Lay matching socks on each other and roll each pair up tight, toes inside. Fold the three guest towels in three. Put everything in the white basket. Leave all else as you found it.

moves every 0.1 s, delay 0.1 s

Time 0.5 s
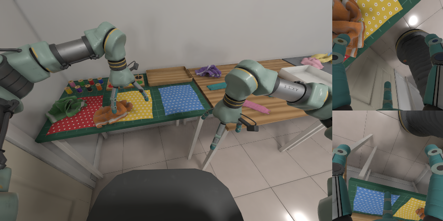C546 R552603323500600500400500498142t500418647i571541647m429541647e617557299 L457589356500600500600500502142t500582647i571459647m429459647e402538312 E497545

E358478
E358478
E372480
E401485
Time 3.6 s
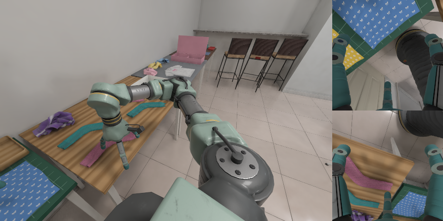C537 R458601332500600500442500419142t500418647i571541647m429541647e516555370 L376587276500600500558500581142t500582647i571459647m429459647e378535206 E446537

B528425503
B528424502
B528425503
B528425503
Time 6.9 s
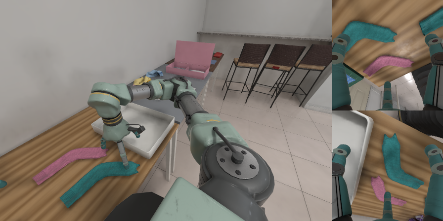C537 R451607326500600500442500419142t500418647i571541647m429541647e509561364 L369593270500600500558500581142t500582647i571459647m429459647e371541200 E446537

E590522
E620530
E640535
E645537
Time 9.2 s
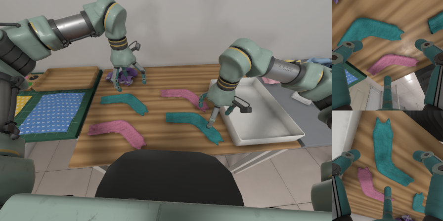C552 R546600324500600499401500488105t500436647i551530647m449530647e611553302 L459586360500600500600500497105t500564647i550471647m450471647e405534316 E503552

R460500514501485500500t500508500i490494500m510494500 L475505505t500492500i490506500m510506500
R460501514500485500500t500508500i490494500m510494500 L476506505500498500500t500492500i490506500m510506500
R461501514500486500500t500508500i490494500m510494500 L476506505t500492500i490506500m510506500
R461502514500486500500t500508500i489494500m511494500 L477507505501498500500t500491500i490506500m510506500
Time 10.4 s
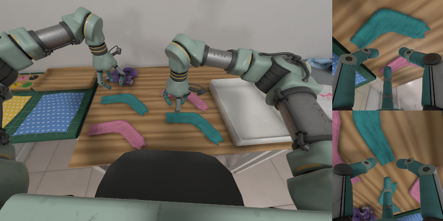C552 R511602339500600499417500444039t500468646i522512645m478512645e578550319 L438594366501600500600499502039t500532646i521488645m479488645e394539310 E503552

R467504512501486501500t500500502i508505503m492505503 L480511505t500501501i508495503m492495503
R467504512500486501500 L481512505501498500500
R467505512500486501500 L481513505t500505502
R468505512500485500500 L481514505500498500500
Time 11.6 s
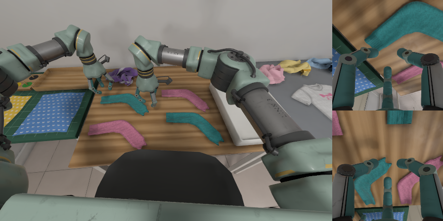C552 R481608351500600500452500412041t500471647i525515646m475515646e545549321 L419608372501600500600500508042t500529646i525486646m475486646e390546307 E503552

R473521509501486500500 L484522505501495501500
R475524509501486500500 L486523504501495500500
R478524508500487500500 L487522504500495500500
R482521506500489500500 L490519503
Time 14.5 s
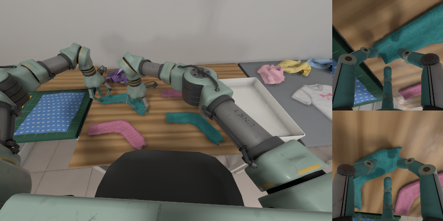C552 R467624357500600500477500403041t500471647i525515646m475515646e525557316 L411624374500600500599500517042t500529646i525486646m475486646e391555307 E503552

R502505499 L501505499
R502505499 L501505499
R502505499 L501506498
R501505498 L501506498
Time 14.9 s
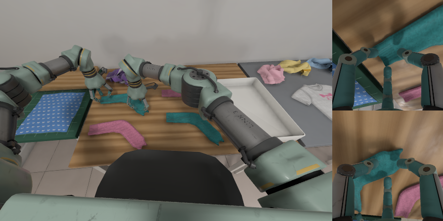C552 R467626357500600500477500403041t500471647i525515646m475515646e525559315 L411626375500600500599500517042t500529646i525486646m475486646e391556307 E503552

R501505498 L501505498
R501506498 L501505499
R502506498 L501505499
R502506498 L501505499
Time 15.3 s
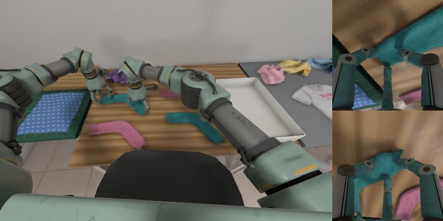C552 R467629357500600500477500403041t500471647i525515646m475515646e524560315 L411629374500600500599500517042t500529646i525486646m475486646e391557307 E503552

R502505498 L501505499
R502505499 L501505498
R501505499 L501505498
R501505498 L501505498
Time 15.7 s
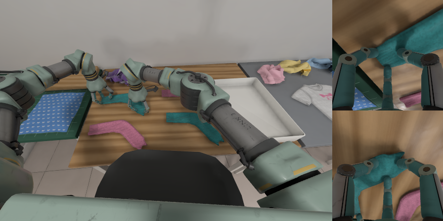C552 R467631357500600500477500403041t500471647i525515646m475515646e524561315 L411631374500600500599500517042t500529646i525486646m475486646e392558307 E503552

R501498498t500499500 L501498499
Rm499500500 L501498499
Ri501500500
Lm499500501
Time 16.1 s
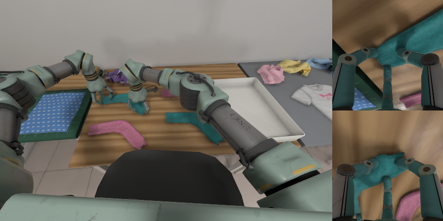C552 R467631358500600500477500403041t500471647i525515646m475515646e523562315 L411631375500600500599500517042t500529646i525486646m475486646e392558308 E503552

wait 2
Li501499501
R502499498 L501499498
R502500498 L501500498
R502501498 Lm498499500
R501502498 L501501499
R501502498
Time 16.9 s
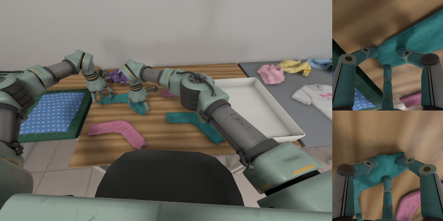C552 R467631357500600500477500403042t500471647i525515646m475514646e524562315 L411631375500600500599500517042t500529646i525485647m475486647e392558307 E503552

L501501499
hold
hold
Lm499500501
Rm499500501 Li501500500
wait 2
Rt500502500i498499500m501499500 Lt500498500i498501500m501501500
Rt500505500i496498500m504498500 Lt500495500i496502500m504502500
hold
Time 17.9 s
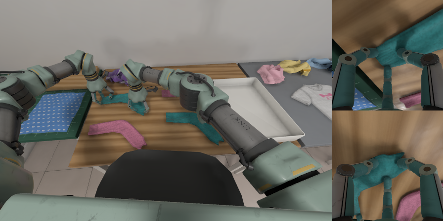C552 R467631358500600501477500403042t500471646i525514646m475514646e523562315 L411631375500600500599500517042t500529646i525486646m475486647e392558308 E503552

Rt500505500i496498500m504498500 L501502499t500495500i496502500m504502500
R502501498t500504500i496498500m504498500 Lt500495500i496502500m504502500
Rt500504500i496498500 L501501498t500495500i496502500m504502500
Rt500504500i496498500m503498500 Lt500495500i497502500m503502500
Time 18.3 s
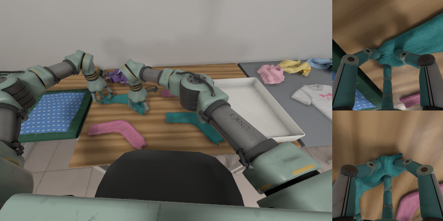C552 R467631358500600501477500403032t500477646i521512646m479512646e523562315 L411631375500600500599500517032t500523646i521488646m479488646e392558308 E503552

Rt500504500i496498500m503498500 Lt500495500i497502500m503502500
Rt500504500i496498500m503498500 L500501499t500495500i497502500m503502500
R501502498t500504500i496498500m503498500 Lt500495500i497502500
Rt500504500i496498500m503498500 Lt500495500i497502501m503502501
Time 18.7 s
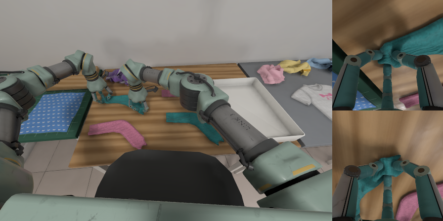C552 R467631358500600500477500403023t500482646i517510646m483510646e523562315 L411631375500600500599500517022t500518647i517490646m483490646e392558308 E503552

R501501498t500504500i496497500m503498500 Lt500495500i497502501m503502501
Rt500504501m503498501 Lt500495500i497502500
Ri496497500m503498500 L500502498t500495500i496503500m504503500
R502502498t500504500i496497500m504498500 Lt500494500i496503500m504503500
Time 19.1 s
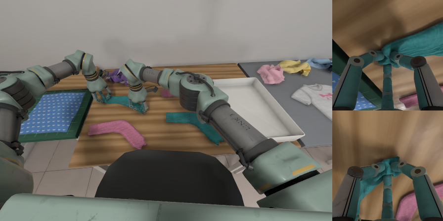C552 R467631358500600500477500403014t500486646i512507646m485508646e523562315 L411631375500600500599500517014t500513647i513492647m487492647e392558308 E503552

Rt500505500i496497500m505498500 Lt500494500i496503500m504503500
R502502498t500505500i495497500m504498500 L500501499t500494500i496503500m504503500
Rt500505500i495497500m505498500 Lt500500499i495503500m504503500
Rt500500499i494496499m505497499 Lm505504500
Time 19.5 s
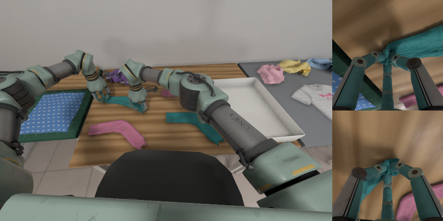C552 R467631358500600501477501403007t500490647i510506647m488506647e523562315 L411631375500600500599500517006t500508648i510494647m490493647e392558308 E503552

R501502498i498498499m506497499 Li494504499m506504499
Rt500500499m504498499 Lt500491496i492504495m508504495
R502501499t500509497i491495495m509496496 Lt500484493i485508490m515508490
R502501499t500515493i483490489m516492490 L501502499t500479489i478511483m521512483
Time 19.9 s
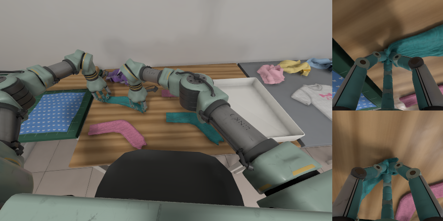C552 R467631358500600500477500403006t500489647i509505648m490505648e523562315 L411630375500600500599500517004t500511647i509496648m491496648e392558308 E503552

R502502499500500499500t500520490i477487484m522488485 Li478512484
Lm521513484
R502501498m521488485
hold
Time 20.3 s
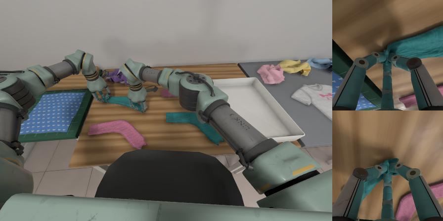C552 R467631358500600500477500403004t500491647i508505648m490505647e523561315 L411631375500600500599500517003t500508647i508495647m491494647e392558308 E503552

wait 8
R502502498
hold
R502501498 L500502498
hold
hold
R502502498
L500501498
R502501498
hold
hold
hold
R500496499 L501496498
R498490499 L502490498
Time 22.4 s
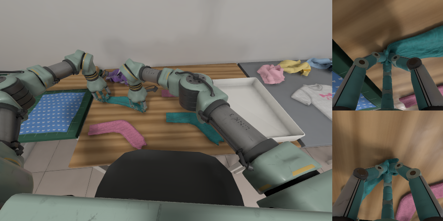C552 R467631357500600500477500403004t500491647i508506648m490506647e523561315 L411631375500600500599500517003t500508647i508495647m491494647e392558308 E503552

R496481500 L505481497500500501500
R495472500 L508472496
R497465499500500501500 L512465495
R501462497 L515461494500501500500
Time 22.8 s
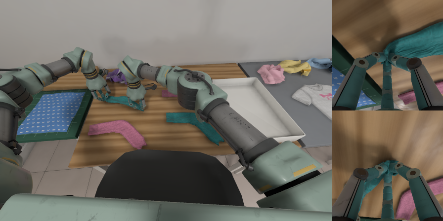C552 R466627358501600500477500403004t500492647i508506648m491506647e521559314 L412627374500600500599500517003t500508647i508494647m491494647e391556307 E503552

R508459495500501501500 L518459493
R515458493 L521458492
R521459490500501500500 L524459491500501500500
R526462488 L526462491
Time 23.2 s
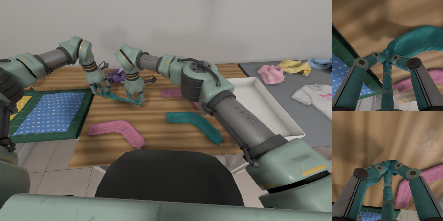C552 R467615357500600500476500403004t500492647i508506648m491506647e525551316 L417615373500600500599500516003t500508647i508494647m491494647e391549307 E503552

R528470487500502500500 L528470491500502500500
R529478487 L529478491
R529487488499502500500 L530486490499502500500
R529493489499502500500 L531492491
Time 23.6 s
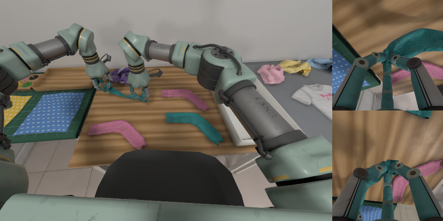C552 R474605354500600501475500403004t500492647i508506648m491506647e537545319 L425605370500600500599500514003t500508647i508494647m491494647e391544308 E503552

R530497489 L532496491500502500500
R530498489500502500500 L533498491500502500500
R531498488500502500500 L533498491500502500500
R531498488 L534498491500502500500
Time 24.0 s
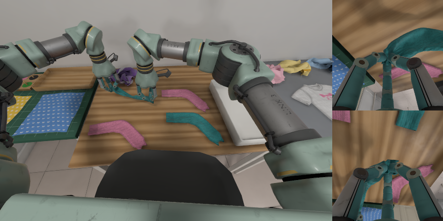C552 R483604351500600500473500404004t500492647i508506648m491506647e547543321 L434604368500600500599500512003t500508647i508494647m491494647e394543310 E503552

R532498488500502500500 L534498491500502500500
R533498489 L535498491500502500500
R534498488500502500500e534506499 L536498491500502500500
R535499488e534506498 L537498492500502500500
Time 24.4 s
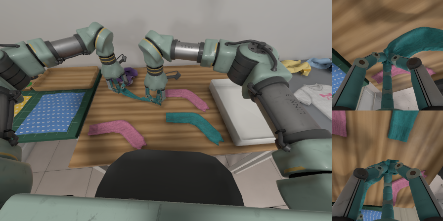C552 R492604348500600500471500404004t500492647i508506648m491506647e558543321 L444604365499600500599501510003t500507647i508494647m491494647e398543312 E503552

R535499488499502500500 L538498492
R536499488499502500500 L538499492500502500500
R537499488499502499500 L539499491
R538498488500502499500 L540499491500502500500
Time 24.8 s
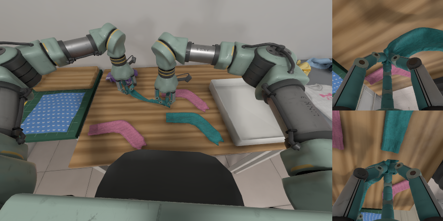C552 R503604344499600500469500405004t500492647i508506648m491506647e569545320 L455604363499600500600501508003t500507647i508494647m491494647e404543316 E503552

R539498488500502499500 L541498491500502500500
R540498487500502500500 L542498491500502500500e529506513
R541499487500502500500 L543498492500502500500
R542499487500502500500 L543499492500502500500
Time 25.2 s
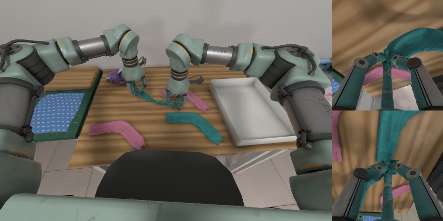C552 R514604341500600500467500406004t500492647i508506648m491506647e581545318 L468604361499600500600501506003t500507647i508494647m491494647e411544319 E503552

R542499487500502500500 L544499492500502500500
R543499487500502500500 L544498492
R544498487500502500500 L546498491500502499500
R545498486500502500500 L546498492
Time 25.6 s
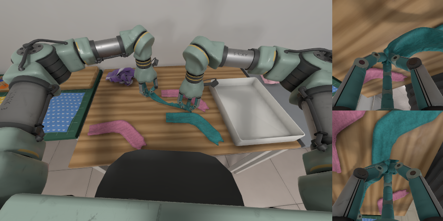C552 R527604337500600500465500406004t500492647i508506648m491506647e593545313 L481604359499600500600501504003t500507647i508494647m491494647e421545323 E503552

R546498486 L547499492501502500500
R547499486499502500500 L548499492501502500500
R547499486 L549499492501502500500
R548499486499502499500 L549498492500502500500
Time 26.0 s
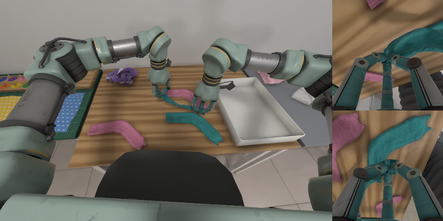C552 R541603333500600500463500407004t500492647i508506648m491506647e606545306 L495604357499600500600501502003t500507647i508494647m491494647e432545326 E503552

R546499486500502499500 L547498492500502500500
R543499487 L544498492
R536499489 L537499494500502499500
R529498491500501500500 L529499495
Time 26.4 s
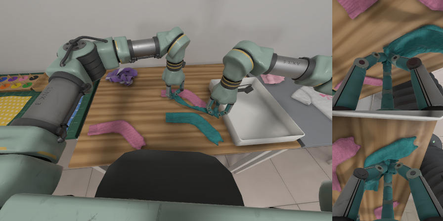C552 R555605331500600500462500407004t500492647i508506648m491506647e617545299 L509604355499600500600501501003t500507647i508494647m491494647e445545327 E503552

R518498494 L518499497
hold
hold
hold
